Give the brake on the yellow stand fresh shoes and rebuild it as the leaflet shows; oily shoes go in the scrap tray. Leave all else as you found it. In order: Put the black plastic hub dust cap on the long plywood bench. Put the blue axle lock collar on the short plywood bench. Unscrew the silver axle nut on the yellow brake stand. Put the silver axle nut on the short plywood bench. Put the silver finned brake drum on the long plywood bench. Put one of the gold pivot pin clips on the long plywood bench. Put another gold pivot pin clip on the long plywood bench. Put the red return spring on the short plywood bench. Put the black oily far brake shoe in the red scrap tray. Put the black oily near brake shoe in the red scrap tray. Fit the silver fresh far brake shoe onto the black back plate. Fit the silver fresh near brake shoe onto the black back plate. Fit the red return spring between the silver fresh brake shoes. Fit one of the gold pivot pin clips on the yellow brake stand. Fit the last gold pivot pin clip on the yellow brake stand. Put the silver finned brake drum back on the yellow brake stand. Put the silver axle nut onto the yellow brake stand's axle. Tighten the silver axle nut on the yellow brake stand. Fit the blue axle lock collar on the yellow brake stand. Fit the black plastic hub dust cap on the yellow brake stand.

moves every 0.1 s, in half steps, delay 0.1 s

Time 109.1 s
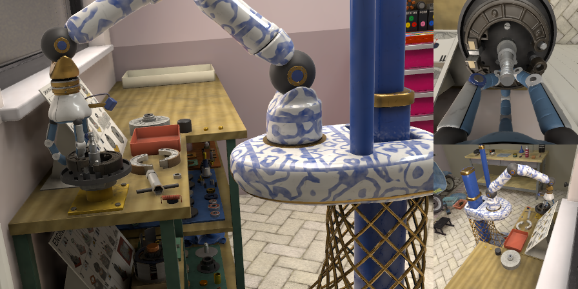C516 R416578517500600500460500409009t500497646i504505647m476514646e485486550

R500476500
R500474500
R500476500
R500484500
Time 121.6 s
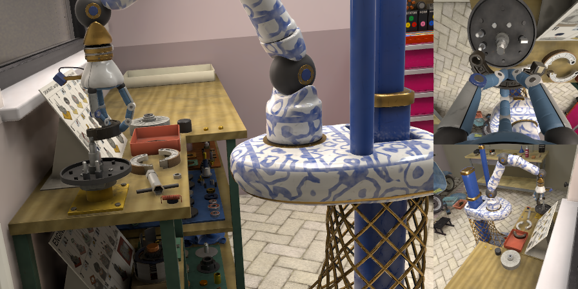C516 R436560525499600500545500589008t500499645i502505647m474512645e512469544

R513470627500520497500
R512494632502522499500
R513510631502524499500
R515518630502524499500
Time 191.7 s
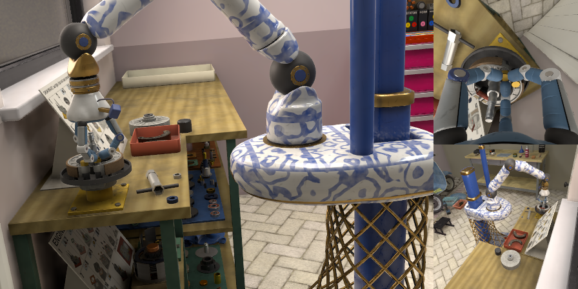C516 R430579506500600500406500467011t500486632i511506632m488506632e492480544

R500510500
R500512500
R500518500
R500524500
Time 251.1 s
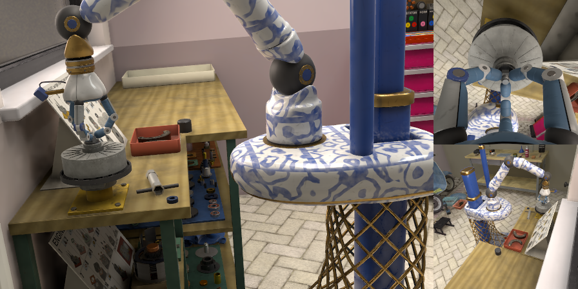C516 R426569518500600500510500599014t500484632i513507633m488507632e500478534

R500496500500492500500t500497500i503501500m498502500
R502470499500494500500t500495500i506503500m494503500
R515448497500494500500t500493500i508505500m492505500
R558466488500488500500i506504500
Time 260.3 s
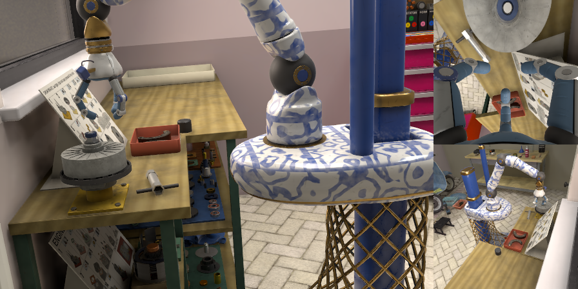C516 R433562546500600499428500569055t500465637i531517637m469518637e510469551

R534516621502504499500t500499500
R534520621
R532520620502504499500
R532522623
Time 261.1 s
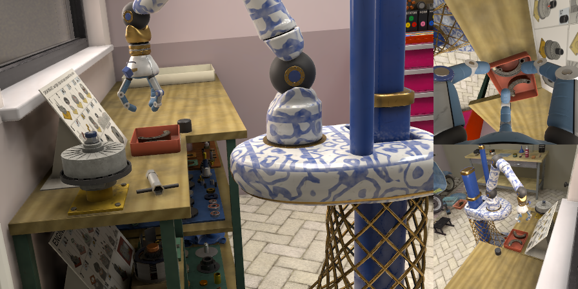C516 R447571599500600499431501572056t500464637i531517637m469518637e509470565

R534526621501504502500
R532526620503504500500
R531528621
R531530621502502499500
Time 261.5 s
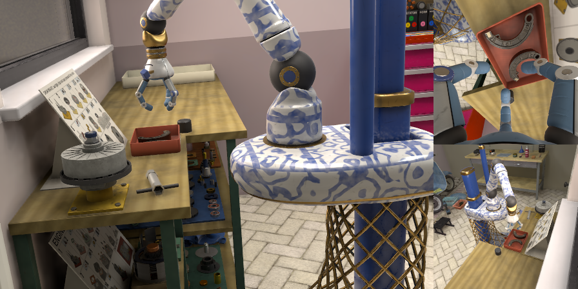C516 R454577625500600499433500574056t500464637i531517637m469518637e503475577

R532532620
R533536617503502500500
R531538611
R526540597501502502500
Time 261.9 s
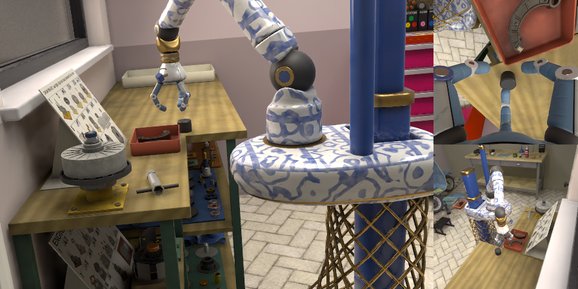C516 R462584651500600500434501575056t500464637i531517637m469518637e498484592

R515542565
R507542534
R501526512
R500508503
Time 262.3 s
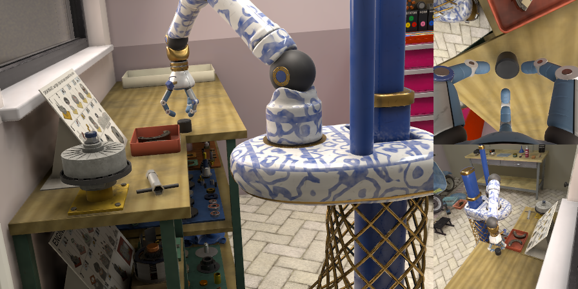C516 R465593664500600499434500575056t500464637i531517637m469518637e496491600

hold
hold
hold
R499516498
R496534498
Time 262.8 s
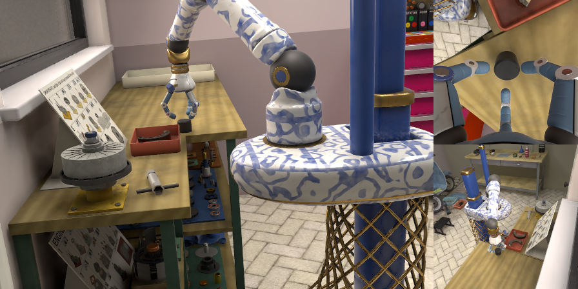C516 R465593664500600500434500575056t500464637i531517637m469518637e496491601

R497536500
R500528500
R502516499
hold
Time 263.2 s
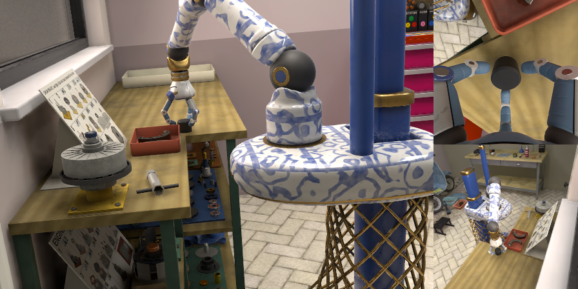C516 R464600663500600500434500575056t500464637i531517637m469518637e495494602

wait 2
Rt500505496i496498496m504498496
Rt500505495
Ri496498496m504498496
Ri497498498m504498498
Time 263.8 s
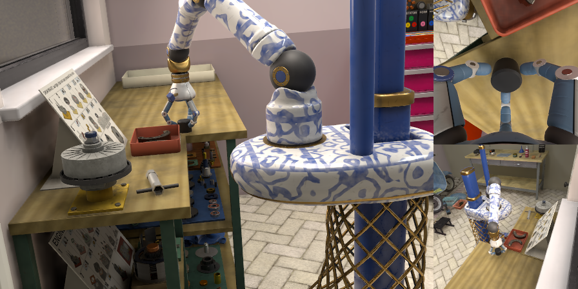C516 R464601663500600500434500575048t500468633i528516634m472516634e495494602

Ri497498499
Rt500502500i499500500m501500500
Rt500500502m501500500
Rt500506499i489494494m511494494
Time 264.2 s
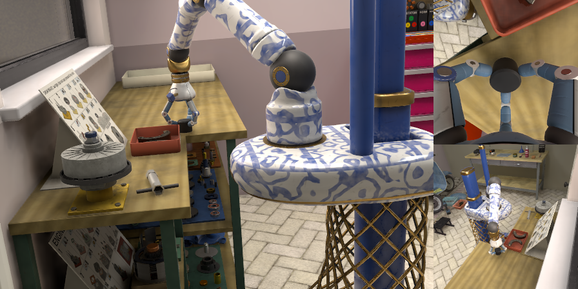C516 R464601663500600500434500575046t500469633i527515633m473515633e495494602

Rt500514494i479488486m521488487
Rt500520489i474485480m526485481
Ri475487483m524486483
Ri475488483
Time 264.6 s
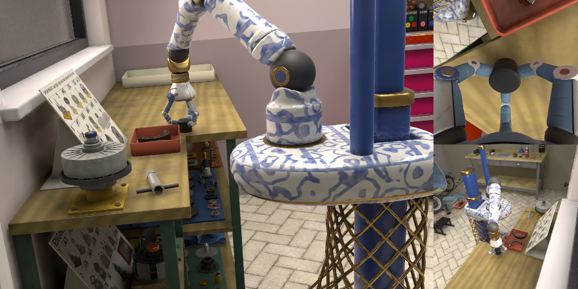C516 R464601663500600500434500575041t500470633i525512631m476514631e495494602

hold
hold
R499468496
R496436488
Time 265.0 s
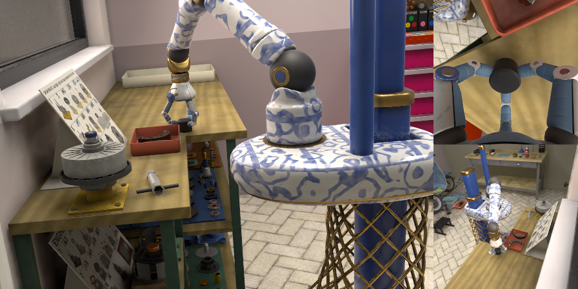C516 R464598663500600500434500575041t500470633i525513631m476514631e495492601

R490418458
R479416426
R473422401
R470434386
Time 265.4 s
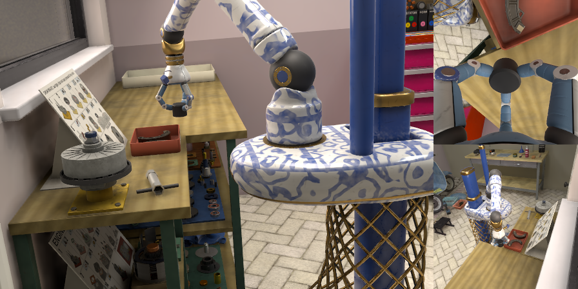C516 R460581649499600501434499575041t500470633i525513631m476514631e500481588

R469444382
R468450377
R469456375
R466460371t500519489i475489484m523485484
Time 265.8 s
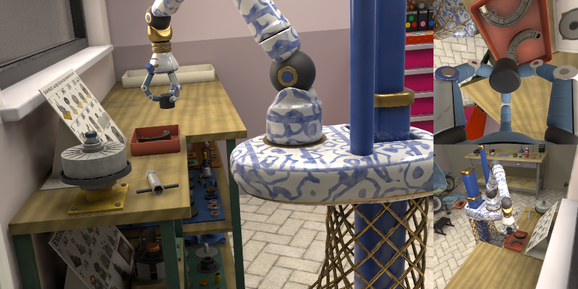C516 R454570624499600501434499575041t500470633i525513631m476514631e507472573

R465464370
R465466373
R466470374
R466472371
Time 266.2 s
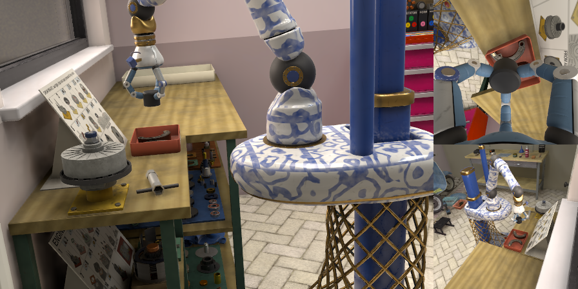C516 R446563596500600501434499575041t500470633i525513631m476514631e513468563

R466474371
R466474371
R463478371
R465482370
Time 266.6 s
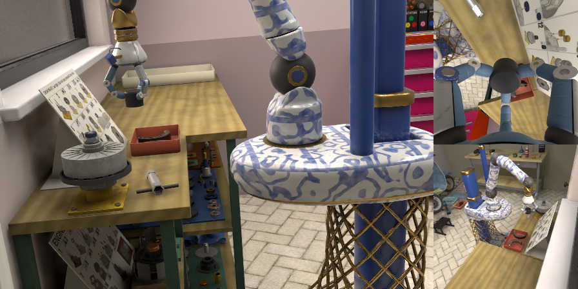C516 R439557568500600501434500575041t500470633i525513631m476514631e514467556

R466484371
R466484371
R465488370
R465494373
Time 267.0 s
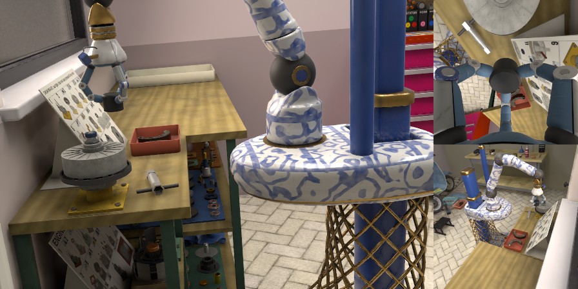C516 R431554540500600500434500575041t500470633i525513631m476514631e509470549

R466504379
R470518391e464530450
R482538434
R494548477
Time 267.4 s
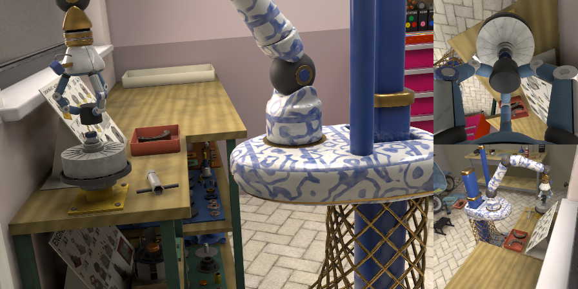C516 R425558518501600500434500575041t500470633i525513631m476514631e501476539

R498534501
hold
R501500502t500520488i475489485m523484484
R501498502
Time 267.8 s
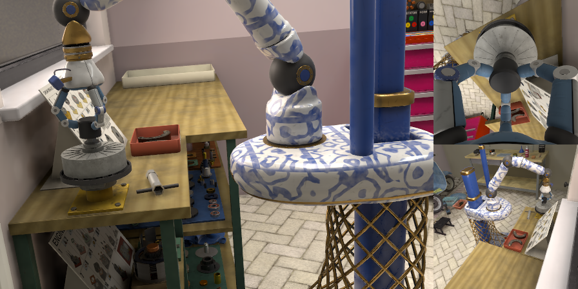C516 R425562518500600500434500575041t500471633i525513631m476514632e500476539

R501500502
R500506503
R498512504
R498512501
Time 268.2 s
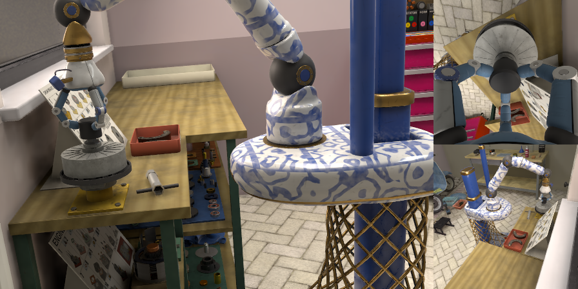C516 R425564518500600500434500575041t500471633i524514632m475514632e500476539

R500510500
R502512499
R501514502
R500516500
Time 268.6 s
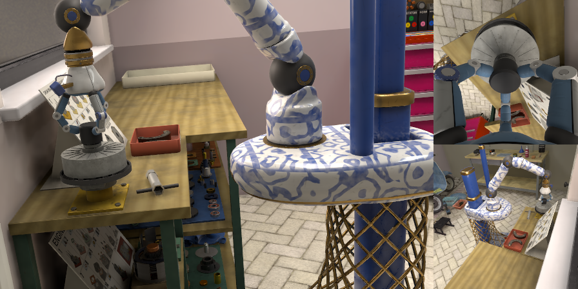C516 R425566518500600500434500575041t500471633i524514632m475514632e499477538

R500516500
R498516501
R500514503
R500520503
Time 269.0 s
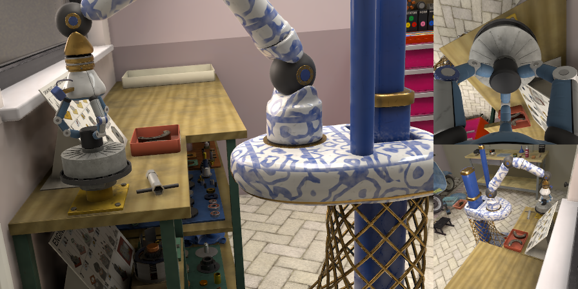C516 R425568518500600499434501575041t500471632i524514632m475514632e499477538

R500524503
R498528501t500518492i476486482m525486482
R500532503
hold
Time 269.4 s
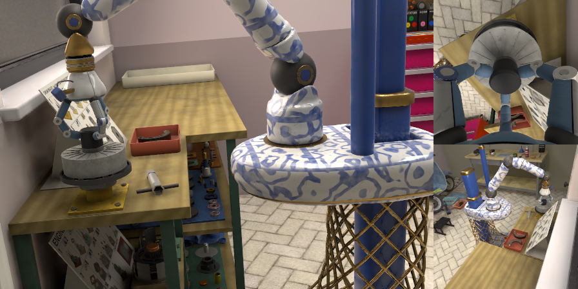C516 R425569518499600499434500575042t500470631i525514630m475514630e498477538

hold
Rt500518493i476487484m524486485
hold
R498526501
R498514501
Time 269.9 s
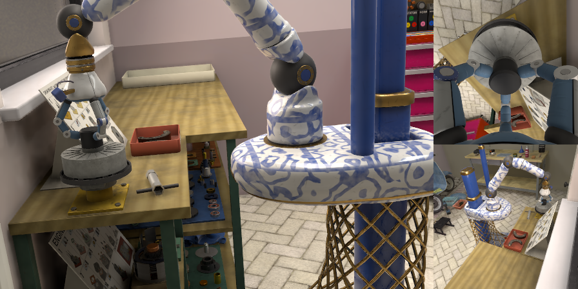C516 R425569518500600499434501575042t500470631i525513630m475514630e498478538

R498502501
R500498500503500500500
hold
hold
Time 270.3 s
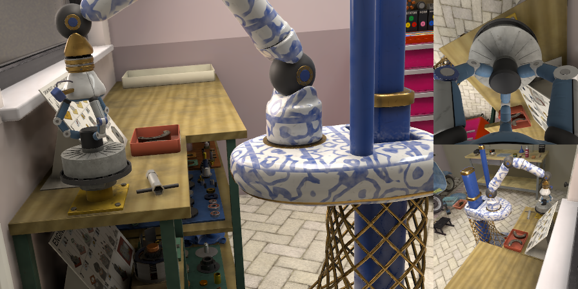C516 R425569518500600500434500576041t500470632i525513631m476514631e499478538

R498500501500496500500t500514493i480490488m519489488
R498500501500492500500t500505498i493496497m507496497
R501500502501490502500t500499500i500500501m501500500
R501500502501490502500t500499500i501500500m500501500
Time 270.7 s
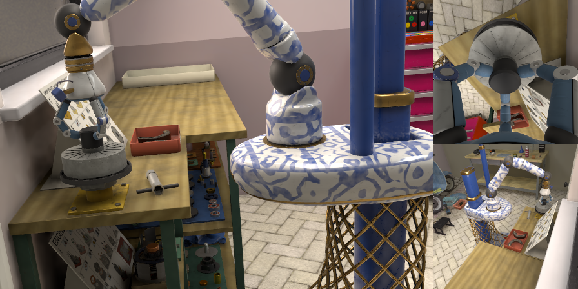C516 R425568518500600500431500573043t500469632i525514632m475514631e499477538

R500502500500490500500t500498500i502501500m499501500
R500498500500492500500t500498501i502501501m499501501
R500472500t500496504i505502506m495503506
R500442500500504500500t500493507i506504508m493505508
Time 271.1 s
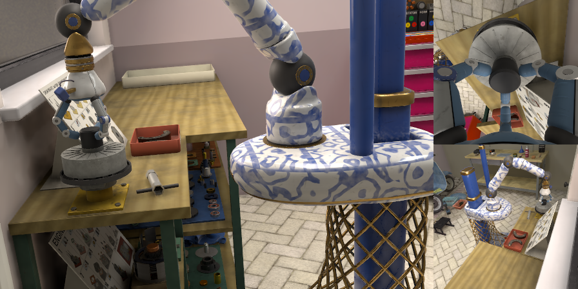C516 R425566518500600500427500569049t500466634i528515634m472515633e499477539

R501416502500510500500t500495506m495504506
R500406500500514500500t500498503m498502503
R500416500500512500500t500499502
R500438500t500501500
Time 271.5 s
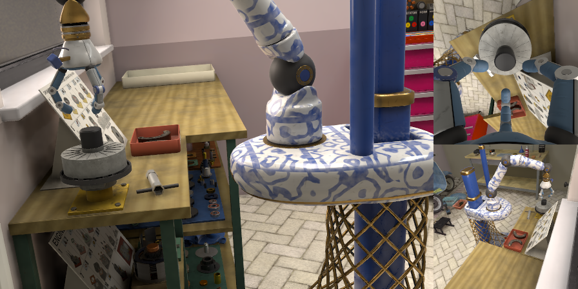C516 R425548518500600500433500575060t500461640i533519640m467519640e503474540

R500468500502502499500
R500490500
hold
hold
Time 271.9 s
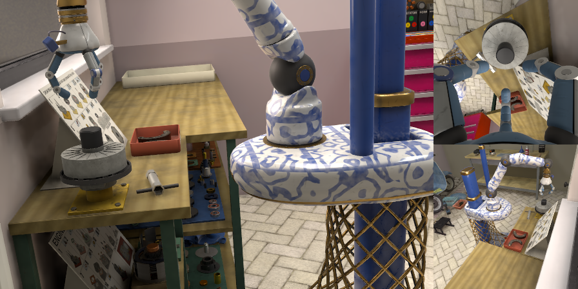C516 R425544518500600500434500575060t500462640i533519640m467519640e503474540

hold
hold
hold
hold
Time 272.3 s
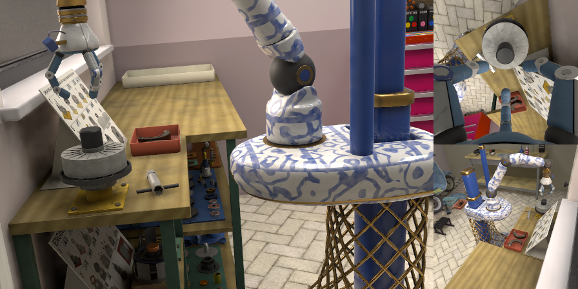C516 R425544518500600500434500575060t500462640i533519640m467519640e503474540

hold
hold
hold
hold
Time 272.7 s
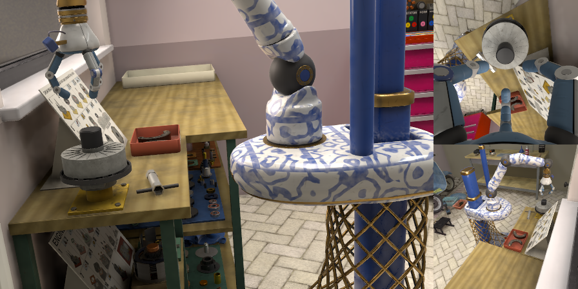C516 R425544518500600500434500575060t500462640i533519640m467519640e503474540

done
